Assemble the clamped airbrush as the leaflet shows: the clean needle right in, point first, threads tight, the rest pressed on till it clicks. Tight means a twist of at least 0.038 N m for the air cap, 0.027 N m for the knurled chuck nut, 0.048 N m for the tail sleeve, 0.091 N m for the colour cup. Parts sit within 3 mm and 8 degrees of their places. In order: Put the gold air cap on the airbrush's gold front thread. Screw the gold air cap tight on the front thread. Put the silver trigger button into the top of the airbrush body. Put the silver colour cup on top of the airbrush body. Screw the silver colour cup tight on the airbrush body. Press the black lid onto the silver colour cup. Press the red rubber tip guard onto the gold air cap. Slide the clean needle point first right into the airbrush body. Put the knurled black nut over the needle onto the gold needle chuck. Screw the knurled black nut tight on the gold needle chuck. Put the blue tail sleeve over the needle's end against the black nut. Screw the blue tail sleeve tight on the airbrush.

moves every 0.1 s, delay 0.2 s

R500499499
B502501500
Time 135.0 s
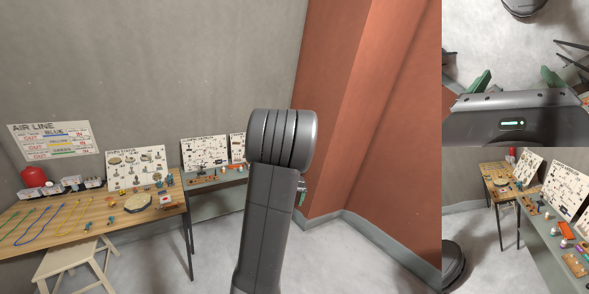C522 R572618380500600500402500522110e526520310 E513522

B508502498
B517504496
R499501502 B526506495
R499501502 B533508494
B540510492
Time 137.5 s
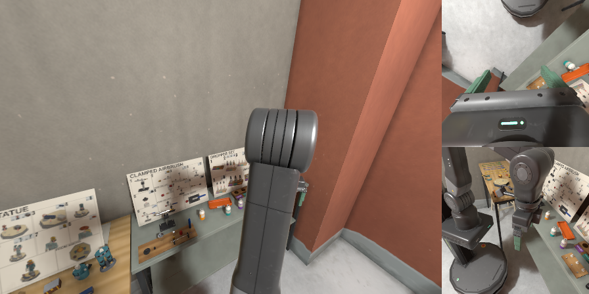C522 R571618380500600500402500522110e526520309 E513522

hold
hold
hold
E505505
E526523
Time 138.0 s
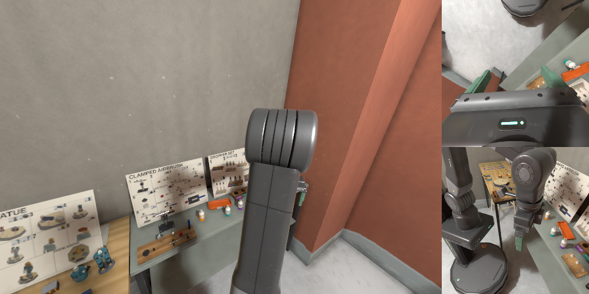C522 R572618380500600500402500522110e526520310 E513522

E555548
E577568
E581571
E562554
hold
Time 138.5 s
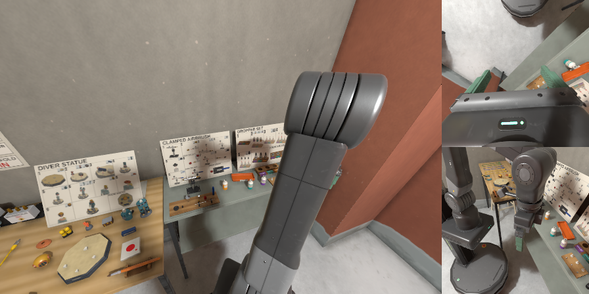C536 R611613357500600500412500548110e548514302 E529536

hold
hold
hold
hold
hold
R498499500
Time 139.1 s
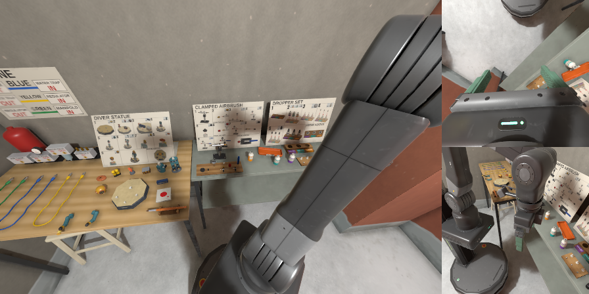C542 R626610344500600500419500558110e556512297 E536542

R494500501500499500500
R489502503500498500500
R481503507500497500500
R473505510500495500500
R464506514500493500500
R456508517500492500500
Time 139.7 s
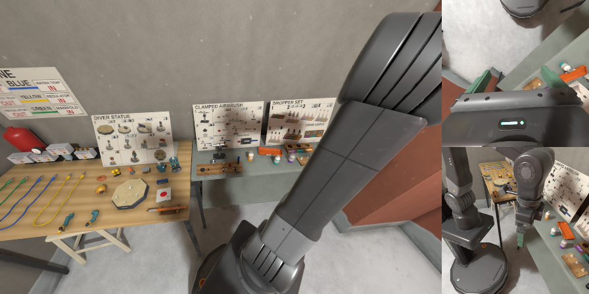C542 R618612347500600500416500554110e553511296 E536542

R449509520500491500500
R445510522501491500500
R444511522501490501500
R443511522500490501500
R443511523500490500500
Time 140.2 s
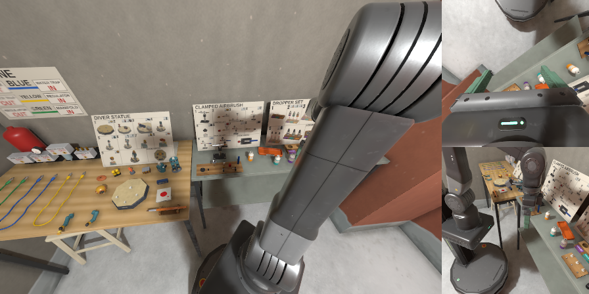C542 R590617358501600500408500539110e544510294 E536542

R443511523500489501500
R443511523500489501500
R444511523501490501500
R444511523501490501500
R443511523500490501500
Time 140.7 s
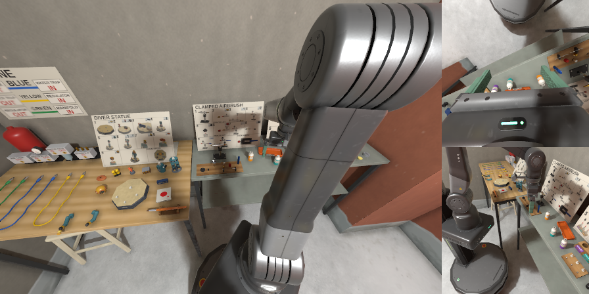C542 R559624370501600500402501520110e537510298 E536542

R443511523500490501500
R444511523501490501500
R445511523501490501500
R447510522500491501500
R450510521500492501500
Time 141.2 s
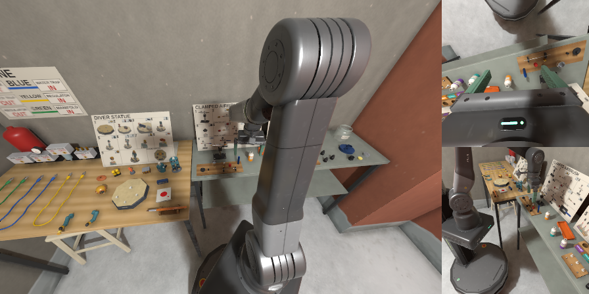C542 R527630382501600500400501501110e528514310 E536542

R454510520500493501500
R461510517500495501500
R469508514501497501500
R477506511501498501500
R483505508
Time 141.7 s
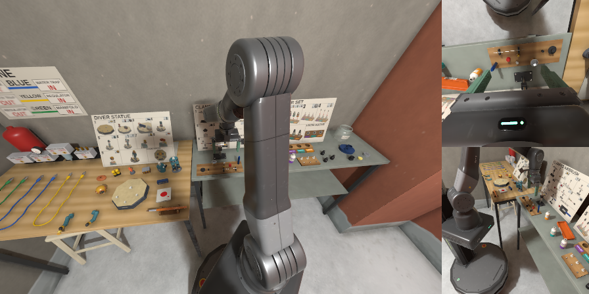C542 R504635392500600500401500489110e517519320 E536542

R489504505
R494502503
R497500501
hold
hold
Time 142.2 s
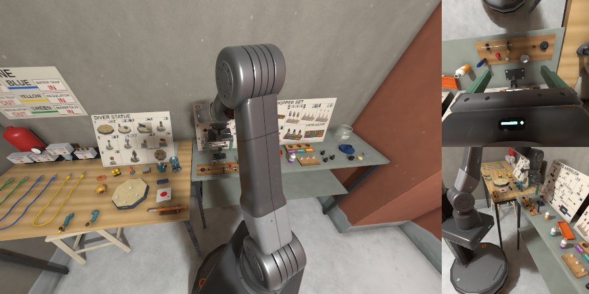C542 R498637395500600500401500489110e514522323 E536542

hold
hold
hold
R501499499
hold
R501499498
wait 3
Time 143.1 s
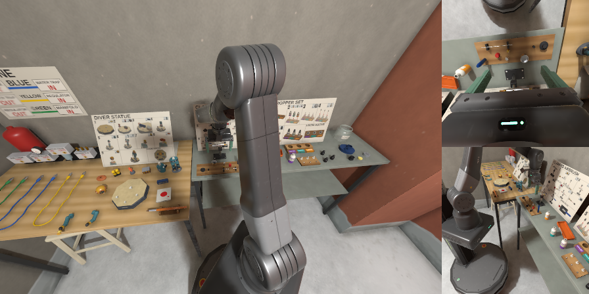C542 R498637394500600500401500489110e514521323 E536542

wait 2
R502502499502501500500
R503506499506503499460
R505511498510506499460
R506515497514508499460
R508519497518509498500
R509521497520510498500
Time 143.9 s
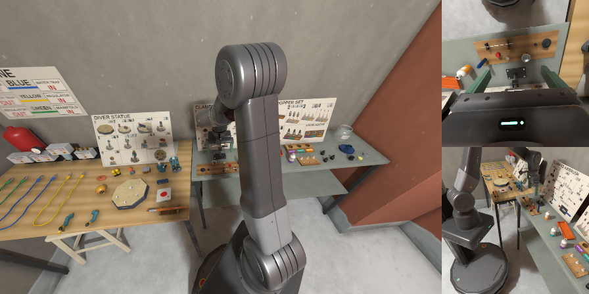C542 R500641394501599511400502495110e514520321 E536542

R507517498516508499460
R504511498511505500460
R503508499509504500465
R504507499508504499500
R504508499508504499500
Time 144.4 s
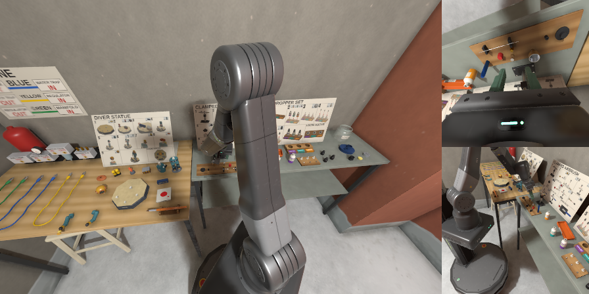C542 R503650393507593537401503510022e512521321 E536542

R504509498508504500500
R503510497508504501500
R503510498508504500500
R503509499508504500500
R502507499506503500500
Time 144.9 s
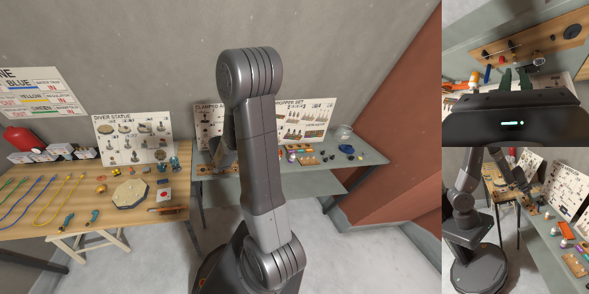C542 R504655392511586549402502519017e515524329 E536542

R501505499504501501500
R501502500
R501500500501500500500
hold
hold
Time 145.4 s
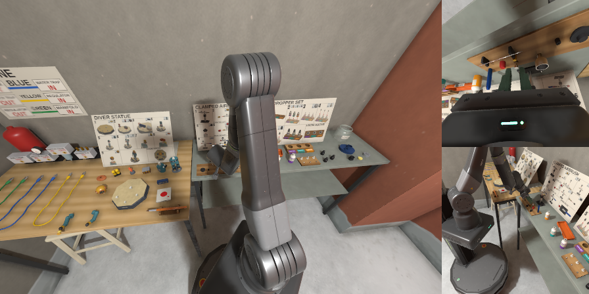C542 R505659392513582556402500522017e516526332 E536542

hold
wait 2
R501502499
R501505499
R500509498500501501500
R500512498
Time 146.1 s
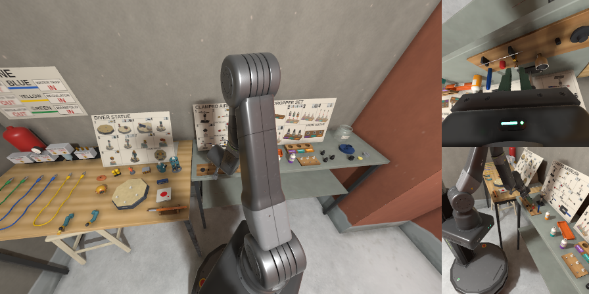C542 R505659392513582556402501522017e516527334 E536542

R500512499
R501510499
R501506499
R501504500
hold
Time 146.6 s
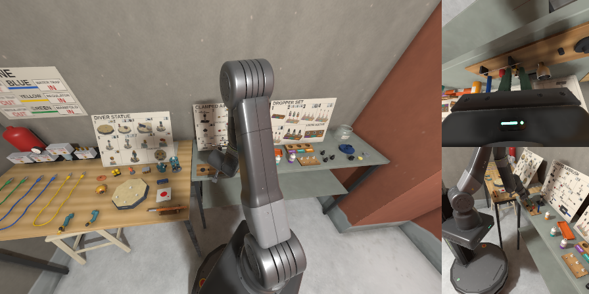C542 R505665392513582556403500523017e515531339 E536542

hold
R500499499500500500493
hold
hold
hold
R501499499500500500496
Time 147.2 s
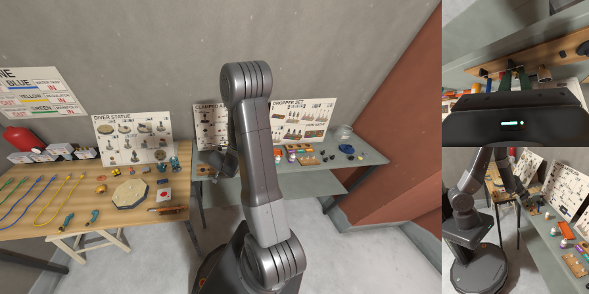C542 R505666392513582556403500523016e515531339 E536542

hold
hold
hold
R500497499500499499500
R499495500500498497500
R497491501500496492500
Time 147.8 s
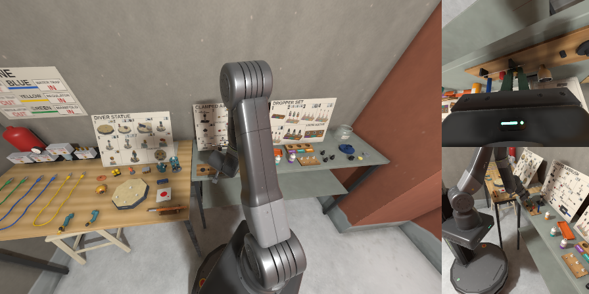C542 R505666392513582555403501522010e515531339 E536542

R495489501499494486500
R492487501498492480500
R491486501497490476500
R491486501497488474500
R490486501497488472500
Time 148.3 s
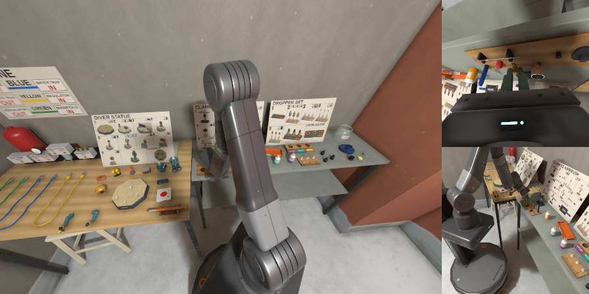C542 R502660393529577556405529509011e503530333 E536542

R490486502497488472500
R490486502497488473500
R490486503496488474500
R490487504494488475500
R490490506490488477500
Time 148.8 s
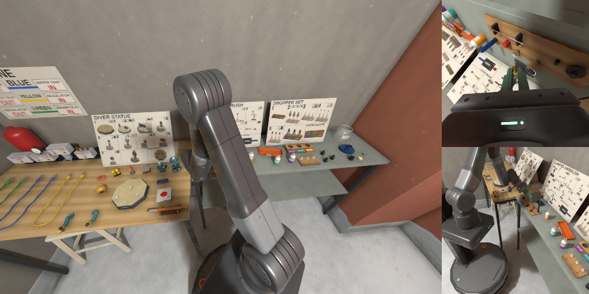C542 R496652394551560562432572486010e489534329 E536542

R490492508486489480500
R491494510482491483500
R491496512478492485500
R490497513475493486500
R491497513474493487500
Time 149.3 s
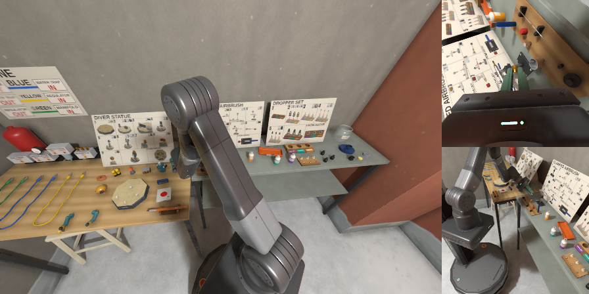C542 R490648399560557556467581452010e484538329 E536542

R491498513474493487500
R491498513475493487500
R490497513475493486500
R491497513474493486500
R492498513475494487500
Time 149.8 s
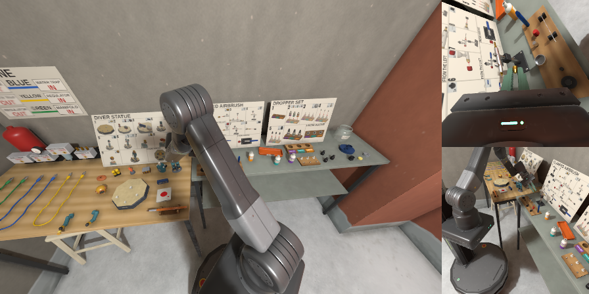C542 R484647406570562535494553416010e480545334 E536542

R494498512477494489500
R497498509482495491500
R499498507487496493500
R501499504493498496500
R503499501497499498500
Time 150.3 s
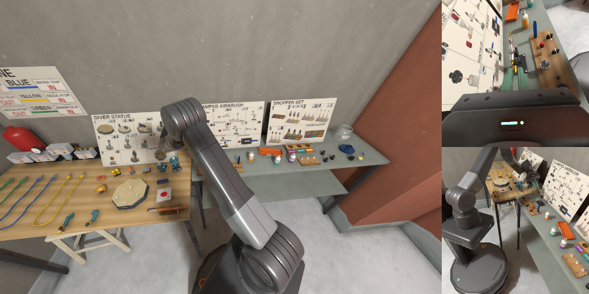C542 R481646412580557519511517402010e475557342 E536542

R503499500
hold
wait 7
R502500499
R503500499
R505499499
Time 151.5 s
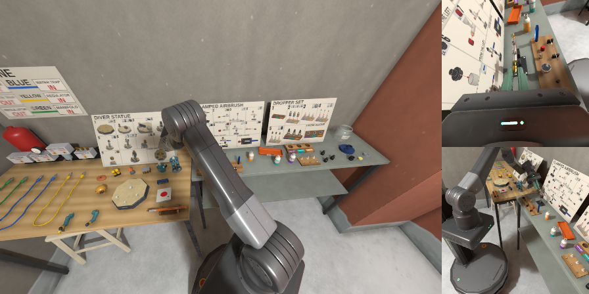C542 R482646413581556518512514402010e475557343 E536542

R506499499
R506500500500500501500
R506500500
R505499500
R504499500
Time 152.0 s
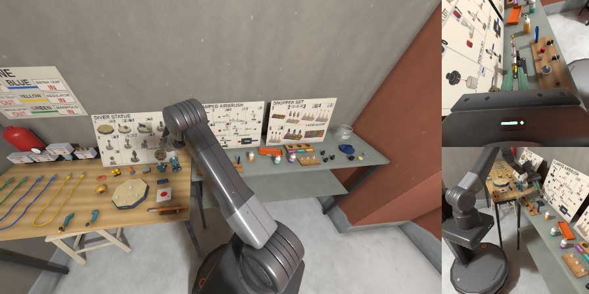C542 R484647413580557518512514402010e476556343 E536542

hold
hold
R502499499500500500514
R502499499500500500507
hold
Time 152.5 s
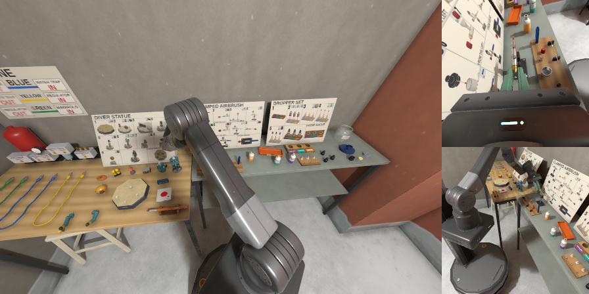C542 R485646413580557518512514402010e477556343 E536542

hold
hold
hold
hold
hold
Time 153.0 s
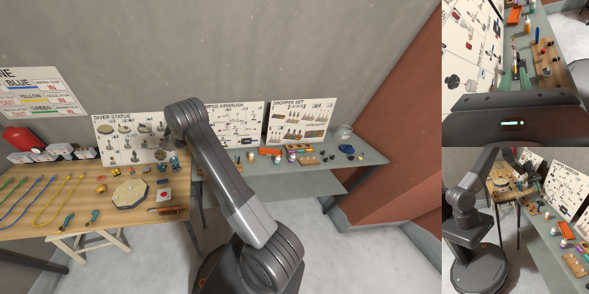C542 R485646413580557518512514402017e477556343 E536542

R501499499499500504500
R501499499497500509500
R500499499495499516500
R500499499493499521500
R500499499491499525500
R500499499491499527500
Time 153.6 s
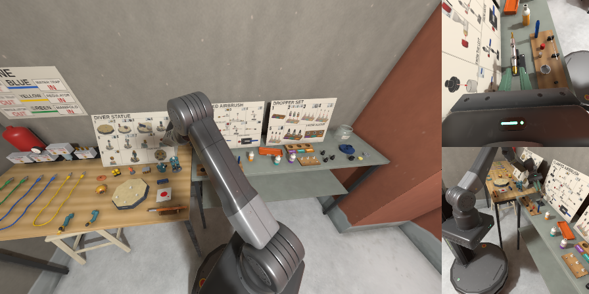C542 R485646413566574513510509401017e483548341 E536542

R500498499491500527500
R500498499491500527500
R499498500491499526500
R500497499492499524500
R500498499494500519500
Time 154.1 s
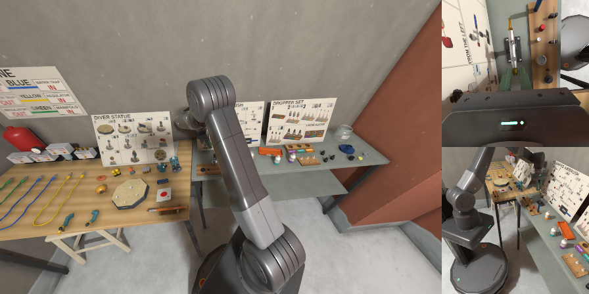C542 R485646413521598498511496401017e498539341 E536542

R500498500496500512500
R499499504498500506500
R499502507
R500508505
R500515503
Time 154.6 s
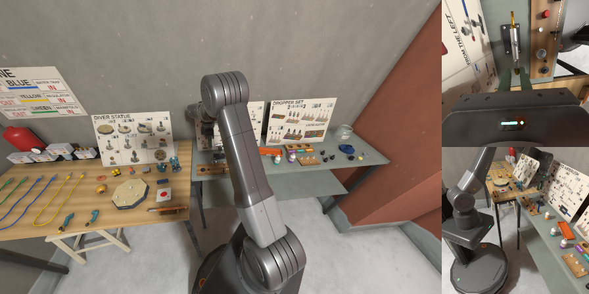C542 R484646414501600490512490401020e503538344 E536542

R501520503
R501521503
R501520503502500500506
R501518501
R502511494
